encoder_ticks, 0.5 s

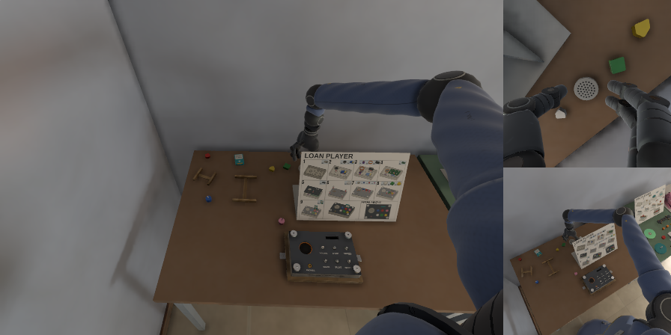R joints 79 41 -109 65 -63 3 93, 875 -457 67, -1 1 -100, 92 40 -1, 70, tips 0 -47 177, 15 45 178, -15 45 178. Torso joints 910. Base. Camera 136 -27 924, 66 -15 -74, -23 -97 0
2951,2513,812,2790,1326,2084,3101,70,0,-47,177,15,45,178,-15,45,178,910,0,0,2048

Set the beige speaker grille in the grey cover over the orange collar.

2949,2514,811,2772,1328,2087,3085,70,0,-48,177,15,45,178,-15,45,178,910,0,0,2048
